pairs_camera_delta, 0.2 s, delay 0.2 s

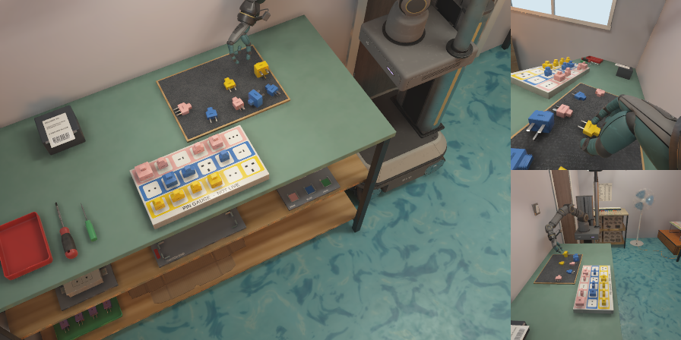R -44 -372 1765, 25 85 47, -91 37 -20, 16, tips 12 19 104, 13 59 105, 5 36 62. Base. Camera 1415, -3 -52 -85

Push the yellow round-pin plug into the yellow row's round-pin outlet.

position x=+0 y=+0 z=+0 grip=+1 thumb thumb_x=+0 thumb_y=+0 thumb_z=+0 index index_x=+0 index_y=+0 index_z=+0 middle middle_x=+0 middle_y=+0 middle_z=+0 | base forward=+27 left=-1 turn_left=+0.8
